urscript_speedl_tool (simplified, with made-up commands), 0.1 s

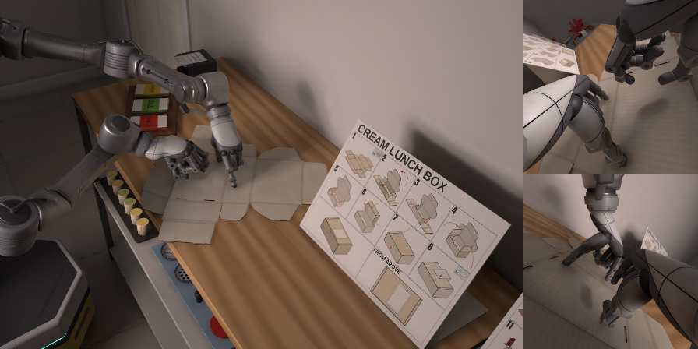R -173 882 1163, 44 90 -1, 90 -44 -3, 20, tips 15 25 122, 17 76 123, 7 47 80, -11 43 71. L -96 906 1208, 1 100 -1, -43 1 90, 75, tips 9 12 132, 16 -111 134, 6 -47 81, -11 -43 72. Base. Camera 920, 0 60 80, 100 0 0

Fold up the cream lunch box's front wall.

right: speedl(in_tool([0.002, -0.049, -0.142, 0.22, 0.02, 0.00]), a=5)
right: rq_move(195)
right: set_thumb([-0.005, -0.030, -0.006])
right: set_index([-0.005, 0.037, -0.005])
right: set_middle([0.000, 0.000, 0.000])
right: set_ring([0.000, 0.000, 0.000])
left: speedl(in_tool([0.000, 0.000, 0.000, 0.00, 0.00, 0.00]), a=5)
left: rq_move(107)
left: set_thumb([0.000, 0.000, 0.000])
left: set_index([0.000, 0.000, 0.000])
left: set_middle([0.000, 0.000, 0.000])
left: set_ring([0.000, 0.000, 0.000])
set_base([0.000, 0.000, 0.00])
